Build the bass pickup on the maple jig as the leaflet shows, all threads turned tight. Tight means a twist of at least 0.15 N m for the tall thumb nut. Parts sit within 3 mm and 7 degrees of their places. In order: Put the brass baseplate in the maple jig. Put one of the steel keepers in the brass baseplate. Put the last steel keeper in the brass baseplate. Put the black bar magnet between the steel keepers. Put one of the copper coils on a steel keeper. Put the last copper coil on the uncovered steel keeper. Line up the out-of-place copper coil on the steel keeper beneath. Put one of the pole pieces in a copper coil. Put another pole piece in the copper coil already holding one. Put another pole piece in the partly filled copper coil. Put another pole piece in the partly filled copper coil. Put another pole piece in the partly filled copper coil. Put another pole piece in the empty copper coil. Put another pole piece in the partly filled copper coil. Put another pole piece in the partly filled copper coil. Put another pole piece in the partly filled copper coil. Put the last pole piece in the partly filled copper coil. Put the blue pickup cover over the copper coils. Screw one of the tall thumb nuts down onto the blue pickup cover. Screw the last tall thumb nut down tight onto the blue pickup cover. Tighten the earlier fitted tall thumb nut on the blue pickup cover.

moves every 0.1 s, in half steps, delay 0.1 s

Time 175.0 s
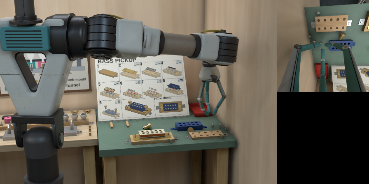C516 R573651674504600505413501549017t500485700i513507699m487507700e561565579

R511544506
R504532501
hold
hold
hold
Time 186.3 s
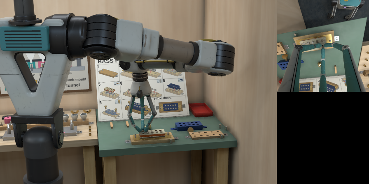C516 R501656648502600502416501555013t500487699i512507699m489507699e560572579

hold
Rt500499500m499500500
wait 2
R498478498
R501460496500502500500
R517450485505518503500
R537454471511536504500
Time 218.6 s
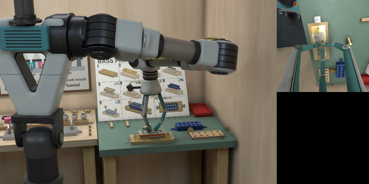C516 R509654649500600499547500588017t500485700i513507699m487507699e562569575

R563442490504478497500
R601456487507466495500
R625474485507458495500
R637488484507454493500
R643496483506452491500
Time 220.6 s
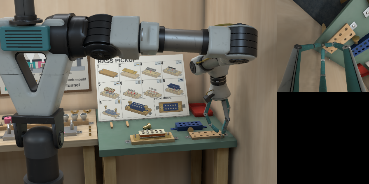C516 R578658644510599514471490595017t500485700i513507699m487507699e568555547

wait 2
R498508500
R498522502
R500528502
R500526502
R500516500
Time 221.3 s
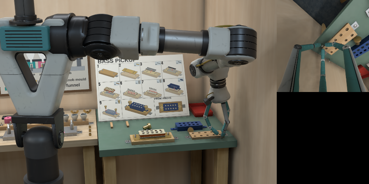C516 R579662645510599514471490595017t500485700i513507699m487507699e568556549

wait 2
R498498498
Ri500501500
hold
Rt500505500i496498500m504498500
hold
Rt500505500m504498500
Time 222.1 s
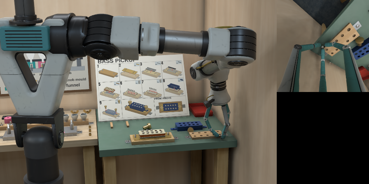C516 R579663645510599514470490595010t500489700i510506699m490506699e568557549

Rt500503499i497499499m503498499
Rt500507497i492496497m508495497
Ri492495497m508495497
Rm508495497
hold
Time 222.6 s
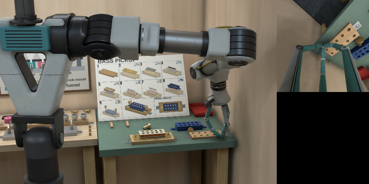C516 R579663645510599514471490595005t500492699i508505699m492505699e568557549

hold
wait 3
R498478498t500509497i488493495m512493495
R495458497t500512496i484491493m516491493
R485432497500502500500
R467418496498508500500
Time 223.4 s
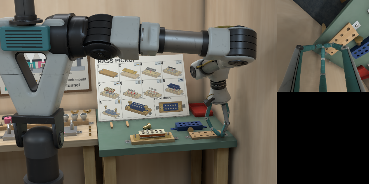C516 R578660645510598514471490595004t500492698i508504699m493505699e568555548

R439420499498518502500
R407436503497526505500
R383458506497534505500
R371478508497538505500
R366490511497540505500e497522549
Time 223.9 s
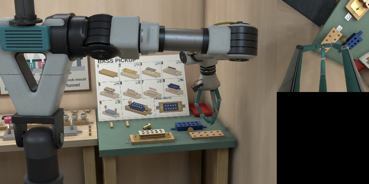C516 R563647645510599511485490598004t500492698i508505699m493505699e568555549

R364496511497542505500
R362496512497542507500
R362496512497542505500
R364498511497542505500
R368500511497540505500
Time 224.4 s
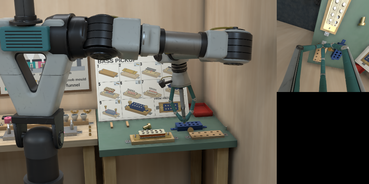C516 R534647648510599506517493598004t500492698i508505699m493505699e566561562

R380506510497538505500
R396512507496532503500
R424520506496524503500
R450526503498516500500
R473522499
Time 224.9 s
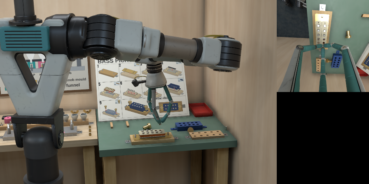C516 R516649650508600502537495593004t500492698i508505699m493505699e562569575

hold
hold
hold
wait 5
R498504500
R500510500502500500500i484490493m516490493e503492495
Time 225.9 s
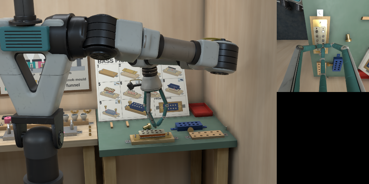C516 R513652650508600501539495592004t500492698i508505699m493505699e561570575

R500516500e501498496
R500514500
R498514498
R498512498
hold
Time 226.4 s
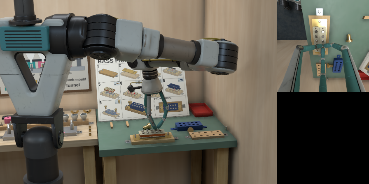C516 R514655650508600502539495592004t500492699i508504699m493505699e561571575

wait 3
R498498498
hold
hold
Rt500505499i492495497m508495497
Rt500500499i500500501m500500501
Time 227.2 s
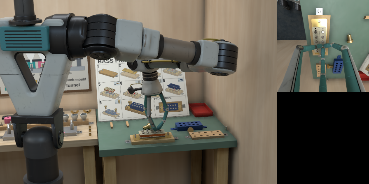C516 R514656650509600502539495592004t500492699i508504699m493505699e561571575

Rt500499500i501501500m499501500
Rt500499500i501501500m499501500
Rt500498500i501501499m499501499
Rt500498500i502501500m498501500
Rt500498500
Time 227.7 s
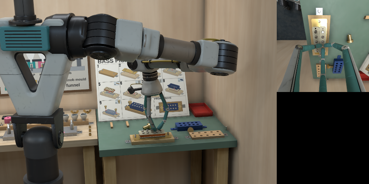C516 R514656650508600502539495592011t500489699i511506699m490506699e561571575

Rt500497500i502501500m497501500
hold
Rt500498500m498501500
Ri501501500
Rt500499501
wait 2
R498482498
R498466498
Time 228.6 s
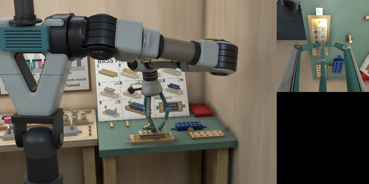C516 R514655650508600502539495592017t500485700i513508699m487507699e561571575

R498456498
R498458498
R497470496
R498482498
hold
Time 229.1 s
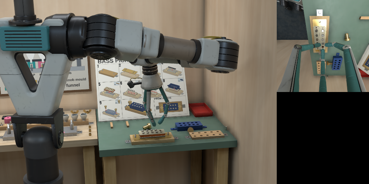C516 R514649650508600502539494592017t500485700i513508699m487507699e562569575

hold
hold
Rt500506499
Rt500510497
Rt500510497
Rt500510496
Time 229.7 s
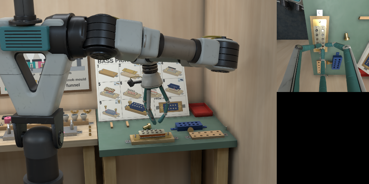C516 R514649650508600502539495592012t500493698i513508699m487507699e562568575

Rt500510496
Rt500509496
Rt500509496
Rt500509495
Rt500509495
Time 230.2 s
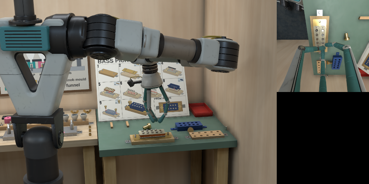C516 R514649650508600502539495592013t500510690i513508699m487507699e562568575

Rt500509495
Rt500508495
Rt500507496
Rt500506497
Rt500505498
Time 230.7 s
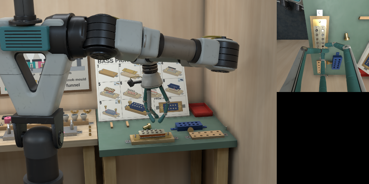C516 R514649650508600502539495592021t500521683i513508699m487507699e562568575

R502488500500496500500
R509472502499488496500t500504499
R525462505499474492500
R543464510495454485500
R560474515492440481500
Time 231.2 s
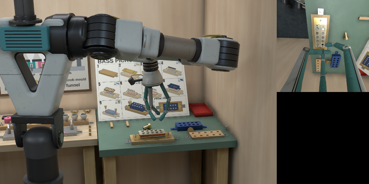C516 R516645651511599503531494595026t500528681i513508699m487507699e562567575

R571484519490430478500
R577490520487426476500
R579496522485422474500
R579496522483422473500e504488497
R581498521480422471500
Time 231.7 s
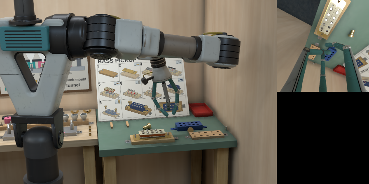C516 R532642655524597503482501598026t500528681i513508699m487508699e563565575

R581498521478424472500
R581500521476426472500
R581500521472426473500
R579500522470426473500
R579498522468428471500
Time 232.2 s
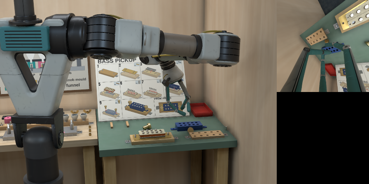C516 R552643660541591505434526571026t500528681i513508699m487508699e563564575

R579498522466428472500
R579500520464430470500
R579504520464434472500
R577512518464438472500
R575520518465444474500e498498509
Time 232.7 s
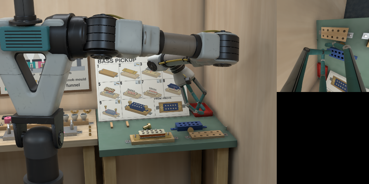C516 R567643664554584506419550529026t500528681i513508699m487508699e562564577

R568530516467452478500
R562540515474462482500
R551548509481472487500
R538552505488482492500
R525550503493490495500
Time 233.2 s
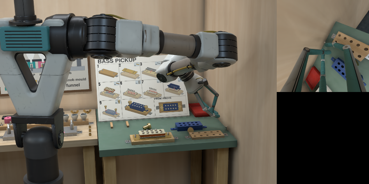C516 R581650668562578507422563495026t500528681i513508699m487508699e561566579

R519544503
R512534500500498498500
hold
R500508498
hold
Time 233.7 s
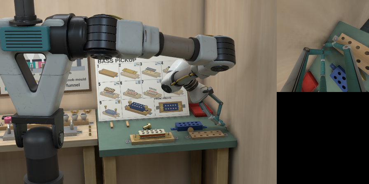C516 R585658668563577507424564491026t500528681i513508699m487508699e560568580

hold
R498496498
hold
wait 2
R508506499
R516516501
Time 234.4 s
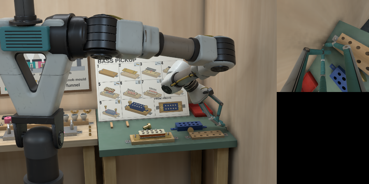C516 R585658668563577508424564491026t500528681i513508699m487508699e560568580

R520522500500500498500
R518520501
R512514500
hold
hold
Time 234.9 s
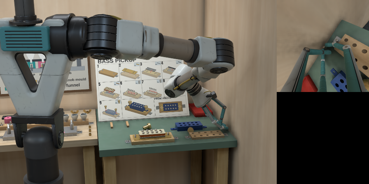C516 R589663669564576507424564491026t500528681i513508699m487508699e560570581

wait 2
Ri498499501m502499501
hold
Rm503498501
Ri497498500m504498500
Ri496498500
Rm503498499
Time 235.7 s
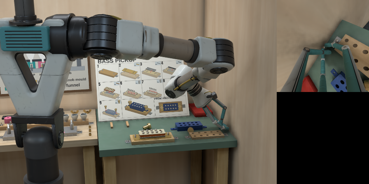C516 R589663669564576507424564491022t500528681i511506700m490506700e560570581

Ri495498499m504498498
Ri494497498m505498498
Ri494498498m506498498
Rm507499498
Ri493500498m507500498
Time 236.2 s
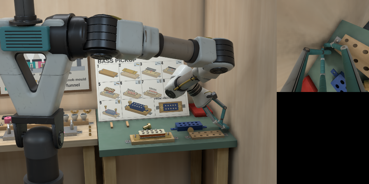C516 R589663669564576507424564491019t500528681i509504700m491504700e560570581

Ri493501498m507501498
hold
hold
R495482497
R489466498
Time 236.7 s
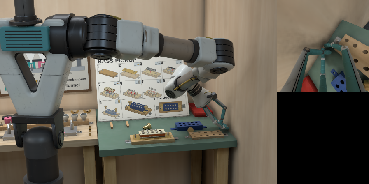C516 R589662669564576507424564491020t500528681i509506700m491505700e560570581

R467450496500502502500
R436448496501504506500
R402458496500506508500
R380470498500508510500e489494530
R364482499498510513500e483502540
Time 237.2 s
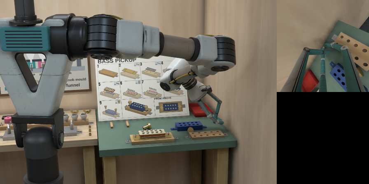C516 R579655668562578507422562493020t500528681i509506700m491505700e560568582

R359490498499512514500e480506544
R355494497499512514500
R357494496499512514500
R355494497499512514500
R359496496499512514500
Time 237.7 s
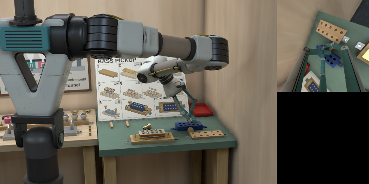C516 R547654668554584502416554499020t500528681i509506700m491505700e555570591

R367504495498512513500
R381512496498510511500
R418530497498508509500e472520534
R455542498
R483542497
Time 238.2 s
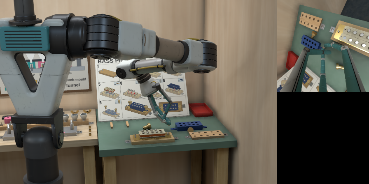C516 R527657667548588498412548504020t500528681i509506700m491506700e548575600

R495532497
R497518496
hold
hold
hold
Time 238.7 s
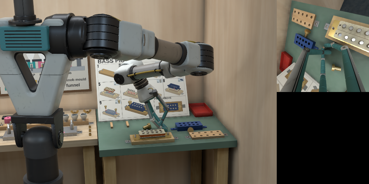C516 R526662667547588497412547504020t500528681i509506700m491505700e548576600

hold
Ri502501499m498501499
hold
Ri503502499m498501499
Ri504502500m497502500
Ri503502501m496503501
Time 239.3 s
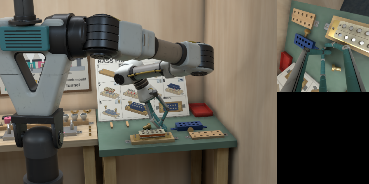C516 R526662667547588497412547504026t500528681i513508699m488507699e548576600

Rm496502501
Ri501500500
Rm499500500
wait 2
R498480498
R498466498
R498454498
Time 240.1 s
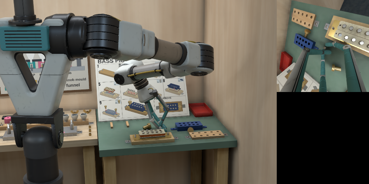C516 R526660667547588497412547505029t500528681i515508700m485509700e548576600

R498458498
R498470498
hold
hold
hold
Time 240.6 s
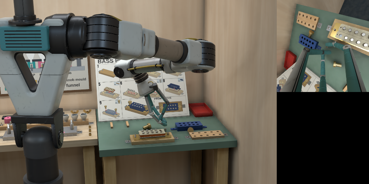C516 R526655667547588497412547505029t500528681i515508700m485509700e549574600

hold
R498498498504504509500t500466517i496498500m504497500
R500498498506506519500t500458518i499499500m502499500
R501498496508510531500t500465513
R503500495507512539500
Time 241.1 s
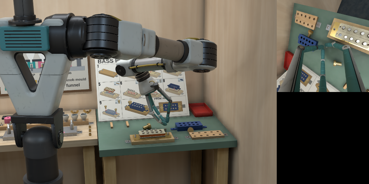C516 R525656667540592498408540508015t500488699i513507700m487507700e551573596

R504500497508516543500
R502500498507516546500t500499500
R502500498506516544500
R502498498505514540500
R502498498504512532500
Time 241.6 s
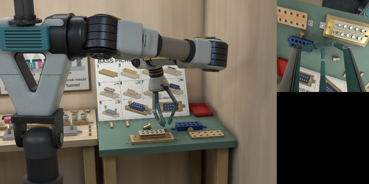C516 R524657667508600500402508520018t500485699i514507700m487508700e557570586

R500498500502508524500
R498498500
hold
hold
hold
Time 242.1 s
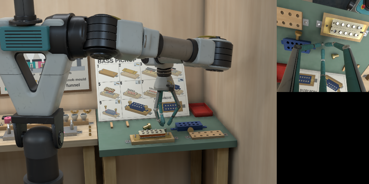C516 R524657667500600500403500523018t500485699i514507700m487508700e559569583

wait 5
R500512498500502502500
R502526498
R502534498
R500532498500500500500
R497520496
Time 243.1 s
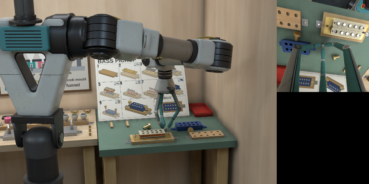C516 R524662667499600500403499523018t500485699i514507700m487508700e558571583

hold
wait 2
R498498498
hold
Rt500505500i495498500m505497500
hold
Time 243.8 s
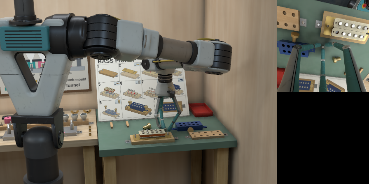C516 R524663667500600500403500523012t500488699i511506700m489506700e558572583

Rt500505500i495497500m505497500
Rt500503499i495497498m505497498
Rt500507497i491495496m509494496
Rm508495496
Rt500506498m508496497
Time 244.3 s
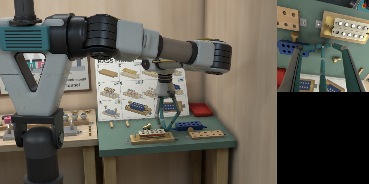C516 R524663667500600500403500523005t500491699i508505699m492504699e558572583

hold
Ri493495497
hold
hold
R498478498t500509497i488493495m513493495
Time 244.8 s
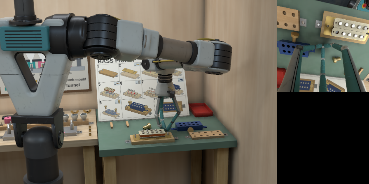C516 R524663667500600500403500523005t500491699i508505699m492504699e558572583

R497456496t500512496i485491493m516491493e507478497
R492430479500494500500i484490493m517491493
R484420458498488500500
R473436432498480500500
R466462417498476500500
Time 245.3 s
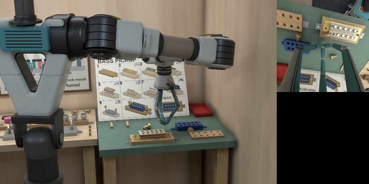C516 R523652662500600500402500518004t500492699i507504699m493504699e561566579

R467488421498476500500
R474504438498482500500
R482508461498488500500
hold
hold
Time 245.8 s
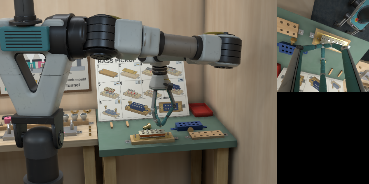C516 R518652650500600499400500506004t500492699i507504699m493504699e563565572

hold
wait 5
R500504500502500500500
R500510500
R500514500502500498500
R498514498
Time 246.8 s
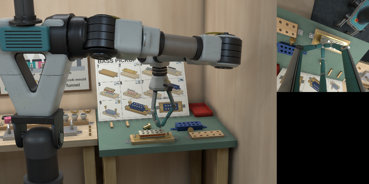C516 R518653651500600500400500506004t500492699i507504699m493504699e563565572

R498514498
R498512498
R500508498502500500500
hold
hold
